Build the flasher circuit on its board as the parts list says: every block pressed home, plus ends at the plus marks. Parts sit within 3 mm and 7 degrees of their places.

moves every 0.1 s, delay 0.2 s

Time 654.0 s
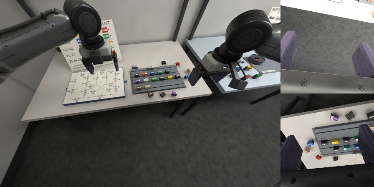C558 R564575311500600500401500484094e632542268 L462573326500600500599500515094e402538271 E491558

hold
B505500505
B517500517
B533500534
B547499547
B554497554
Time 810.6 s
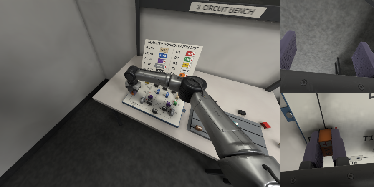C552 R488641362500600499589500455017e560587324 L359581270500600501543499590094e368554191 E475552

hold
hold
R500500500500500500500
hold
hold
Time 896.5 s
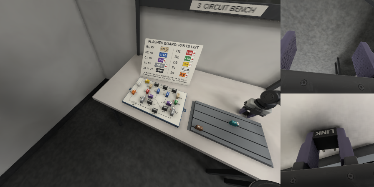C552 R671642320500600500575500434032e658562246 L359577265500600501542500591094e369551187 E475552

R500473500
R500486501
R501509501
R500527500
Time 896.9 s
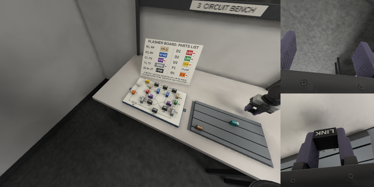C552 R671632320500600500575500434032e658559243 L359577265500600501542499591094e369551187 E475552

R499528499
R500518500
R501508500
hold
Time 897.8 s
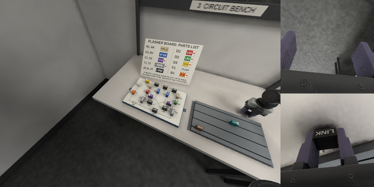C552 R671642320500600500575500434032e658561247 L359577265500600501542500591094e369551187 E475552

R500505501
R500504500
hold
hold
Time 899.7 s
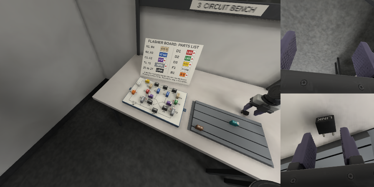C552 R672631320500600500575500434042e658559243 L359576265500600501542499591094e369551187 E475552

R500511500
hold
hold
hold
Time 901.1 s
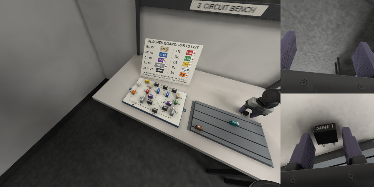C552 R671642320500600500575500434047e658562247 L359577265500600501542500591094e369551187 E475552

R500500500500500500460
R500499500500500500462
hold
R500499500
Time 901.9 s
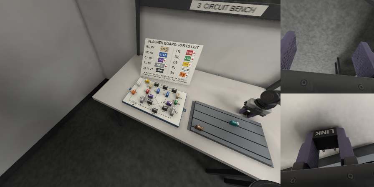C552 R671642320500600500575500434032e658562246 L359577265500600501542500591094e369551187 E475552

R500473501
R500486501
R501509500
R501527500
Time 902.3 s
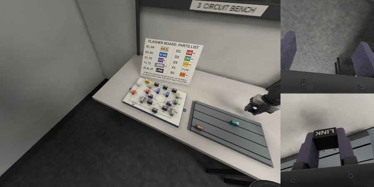C552 R671632320500600500575500434032e658559243 L359577265500600501542500591094e369551187 E475552

R500528500
R499518500
R500508500
hold
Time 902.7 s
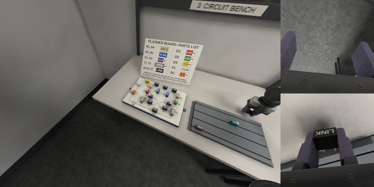C552 R671640320500600500575500434032e658561246 L359577265500600501542500591094e369551187 E475552

hold
hold
R500501500
R500503501
R500505501
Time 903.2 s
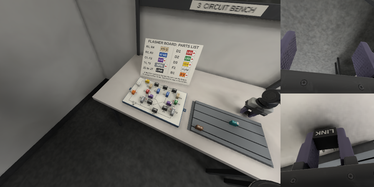C552 R671642320500600500575500434032e658562247 L359577265500600501542500591094e369551187 E475552

R499505501
R499504500
hold
hold
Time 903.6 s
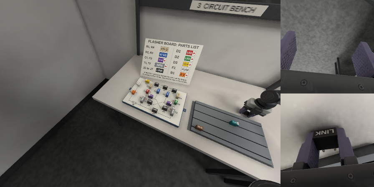C552 R671643320500600500575500434032e658562247 L359577265500600501542500591094e369551186 E475552

hold
R500500500500500500510
hold
hold
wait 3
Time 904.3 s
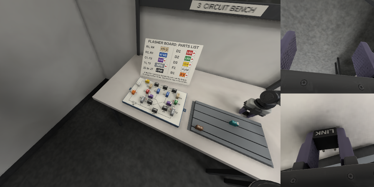C552 R671644320500600500575500434033e658562247 L359577265500600501542500591094e369551187 E475552

R500497500
R500491500
R501481500
R501468500
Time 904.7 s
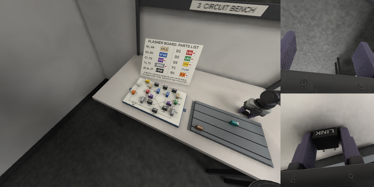C552 R671643320500600500575500434042e658562247 L359577265500600501542500591094e369551187 E475552

R501465500500500500513e501494487
R500477500e501499491
Re500500497
R499506499
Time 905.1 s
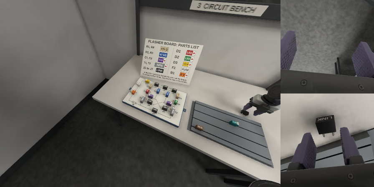C552 R672631320500600500575500434042e658560243 L359577265500600501542499591094e369551187 E475552

R500510500
R500507500
hold
hold
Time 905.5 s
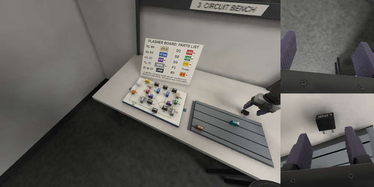C552 R671632320500600500575500434055e658559243 L359576265500600501542500591094e369551187 E475552

hold
R500506500500500500492
R500512501
R500518501
R500521500
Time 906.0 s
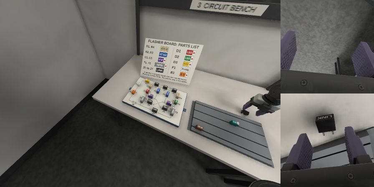C552 R671634320500600500575500434055e658560244 L359576265500600501542500591094e369551187 E475552

R500520500
R500515500
R500508500
R500503500501500500460
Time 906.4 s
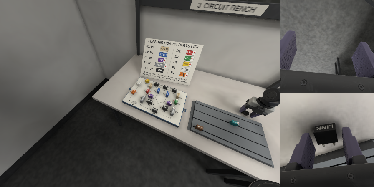C552 R671642320500600500575500434047e658562247 L359576265500600501542500591094e369551187 E475552

R500500500501500500460
R500500500500500500462
R500500500
R500499500
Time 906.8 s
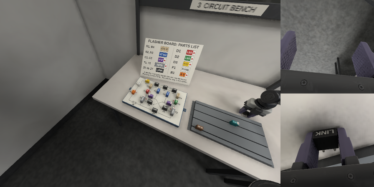C552 R671643320500600500575500434032e658562247 L359576265500600501542500591094e369551187 E475552

R500495499
R500488499
R500476499
R500468500
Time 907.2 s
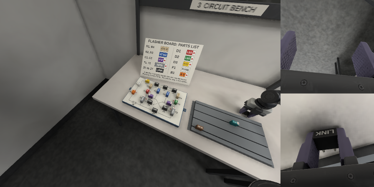C552 R671642320500600500575500434032e658562247 L359576265500600501542500591094e369551187 E475552

R500473500
R500487500
R500509500
R500527501
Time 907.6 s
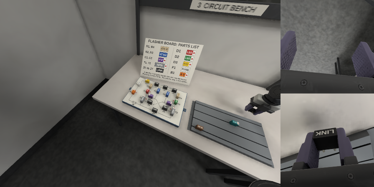C552 R671631320500600500575500434032e658559243 L359576265500600501542499591094e369551187 E475552

R500528500
R500518500
R501508500
hold
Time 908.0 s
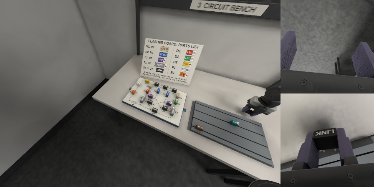C552 R671640320500600500575500434032e658561246 L359576265500600501542500591094e369551187 E475552

hold
hold
R500501499
R500503500
R499505500
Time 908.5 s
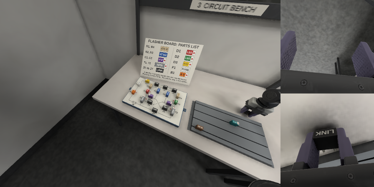C552 R671641320500600500575500434032e658561246 L359576265500600501542500591094e369551187 E475552

R499505500
R500504500
R500503501
hold
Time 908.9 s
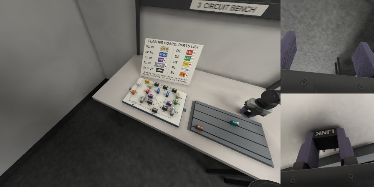C552 R671643320500600500575500434032e658562247 L359576265500600501542500591094e369551187 E475552

hold
R500500500499500500510
hold
hold
hold
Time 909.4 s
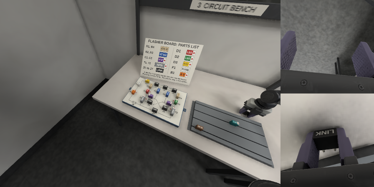C552 R671643320500600499575500434032e658562247 L359576265500600501542500591094e369551187 E475552

hold
hold
hold
R499496500
R499490500
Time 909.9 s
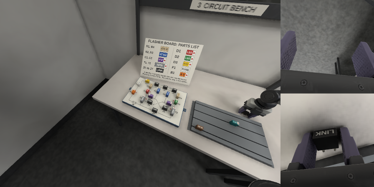C552 R671643320500600499575499434042e658562248 L359576265500600501542500591094e369551187 E475552

R500479500e502499491
R501466499500500500513e502496486
R501466499501500500500e501492487
R501480500e500495494
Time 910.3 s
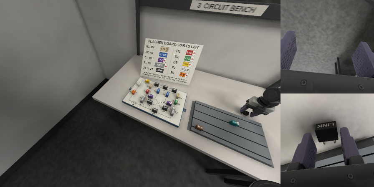C552 R671635320500600500575500434042e658561244 L359576265500600501542499591094e369551187 E475552

R500496500
R499508500
R499510500
hold
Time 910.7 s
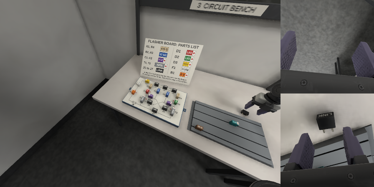C552 R671631320500600500575500434055e658560243 L359576265500600501542500591094e369551187 E475552

R501501500
hold
hold
hold
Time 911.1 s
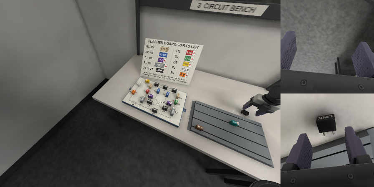C552 R671633320500600500575500434055e658560243 L359576265500600501542500591094e369551187 E475552

R500505500500500500492
R500511500
R500518500500501500500
R500522500
R499520500
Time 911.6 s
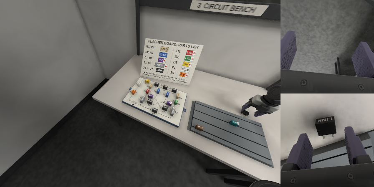C552 R671637320500600500575500434047e658561245 L359576265500600501542500591094e369551187 E475552

R500515500
R500508500
R500503500500500500460
R500500500500500500460
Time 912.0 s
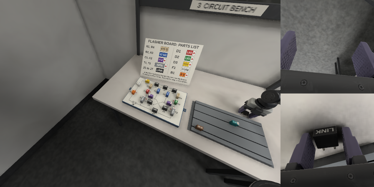C552 R671643320500600500574500433047e658562247 L359576265500600501542500591094e369551187 E475552

R500500500500500500460
hold
hold
R500500500500500500462
hold
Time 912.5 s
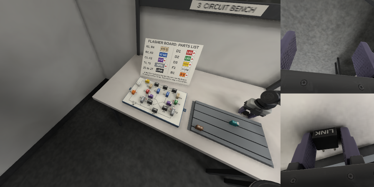C552 R671644320500600500574500433034e658562247 L359576265500600501542500591094e369551187 E475552

hold
R500499500
R500494500
R500488499
R500477499
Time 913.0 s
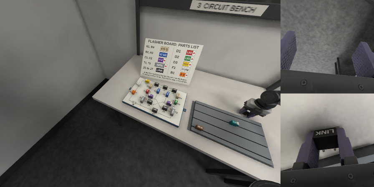C552 R671643320500600500574500433032e658562247 L359576265500600501542500591094e369551187 E475552

R500469499
R500473500
R500486501500499500500
R500509501
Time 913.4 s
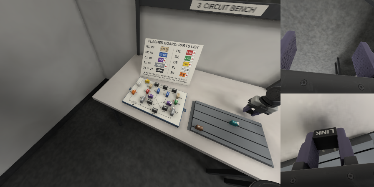C552 R671633319500600500574500433032e658559243 L359576265500600501542500591094e369551187 E475552

R500527501
R500528500
R500518500
R500508500
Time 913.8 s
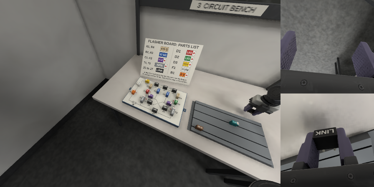C552 R671636320500600500575500434032e658560245 L359576265500600501542500591094e369551187 E475552

hold
hold
hold
R500502500
R501504501
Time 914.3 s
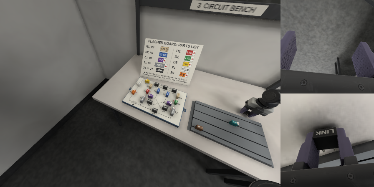C552 R671641320500600500575500434032e658561246 L359576265500600501542500591094e369551187 E475552

R500505501
R500505500
hold
R500501500
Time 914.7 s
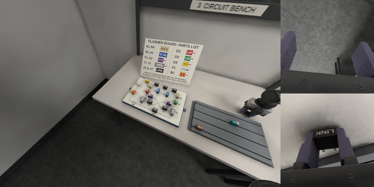C552 R671643320500600500575500434032e658562247 L359576265500600501542500591094e369551187 E475552

hold
hold
R500500500499500500510
hold
hold
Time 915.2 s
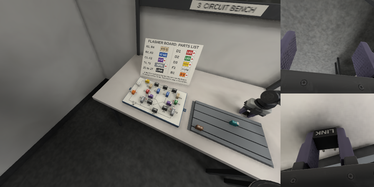C552 R671643320500600500575500434032e658562247 L359576265500600501542500591094e369551187 E475552

hold
hold
hold
R500497500
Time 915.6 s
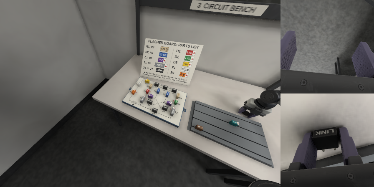C552 R671643320500600499575499434042e658562247 L359576265500600501542500591094e369551187 E475552

R500492500
R500481500
R500468500
R500465500501500500513e502496488
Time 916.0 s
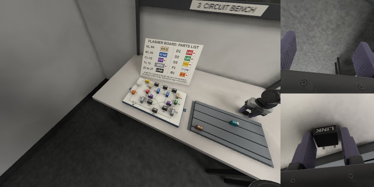C552 R671641320500600499575499434042e658562247 L359576265500600501542500591094e369551187 E475552

R500477500
R500493499
R500507499
R500510500
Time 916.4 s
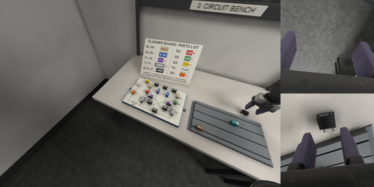C552 R671630320500600500575500434043e658560243 L359577265500600501542499591094e369551187 E475552

R500507501
R500502500
hold
hold
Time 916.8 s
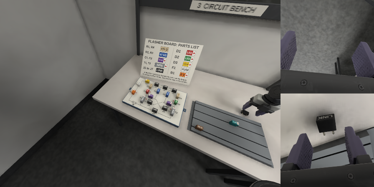C552 R671633320500600500575500434055e658561243 L359577265500600501542500591094e369551187 E475552

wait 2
R501505501500500500492
R501511501
R500518501
R500521500500501500500
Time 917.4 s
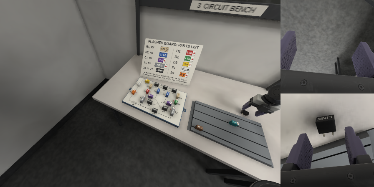C552 R672635320500600500575500434055e658561244 L359577265500600501542500591094e369551187 E475552

R500520500
R500515500
R500508500
R500503499500500500460
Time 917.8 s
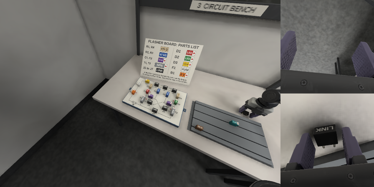C552 R672643320500600500574500433047e658563247 L359577265500600501542500591094e369551187 E475552

R500500500500500500460
R500499500500500500462
hold
R500499500
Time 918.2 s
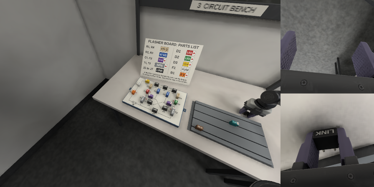C552 R672644320500600500574500433032e658563247 L359577265500600501542500591094e369551187 E475552

R499495500
R499488499
R500477499
R501469499
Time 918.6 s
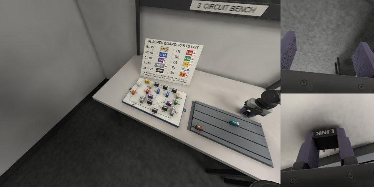C552 R671642320500600500574500433032e658563247 L359577265500600501542500591094e369551187 E475552

R500473500
R500487500500499500500
R500509500
R500526500
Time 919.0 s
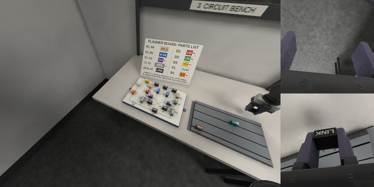C552 R671631320500600500575500433032e658560243 L359577265500600501542499591094e369551187 E475552

R499528500
R500519500
hold
R501502500
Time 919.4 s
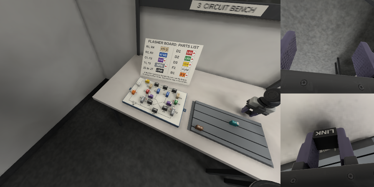C552 R671641320500600500575500434032e658562246 L359577265500600501542500591094e369551187 E475552

hold
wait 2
R499502501
R499505501499500500500
R500506501
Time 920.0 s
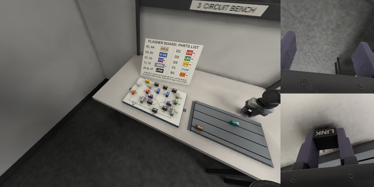C552 R671641320500600500575500434032e658562246 L359577265500600501542500591094e369551187 E475552

R500505500
R500503500
hold
hold
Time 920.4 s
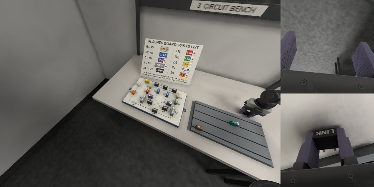C552 R671644320500600499575499434032e658562247 L359577265500600501542500591094e369551186 E475552

R499500500500500500510
hold
R500501500
hold
R500500500
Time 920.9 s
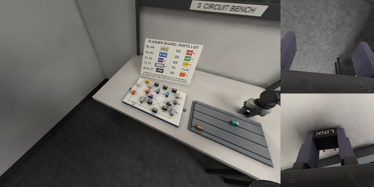C552 R671644320500600500575499434032e658562247 L359577265500600501542500591094e369551186 E475552

hold
R500498500
R500493500
R500485500
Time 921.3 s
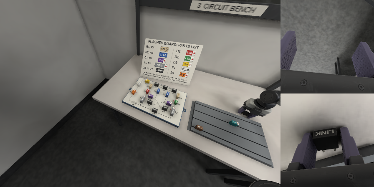C552 R671644320500600500575499434042e658562247 L359577265500600501542500591094e369551187 E475552

R500472500
R501464500500500500513
R501472500e501497490
R500488499
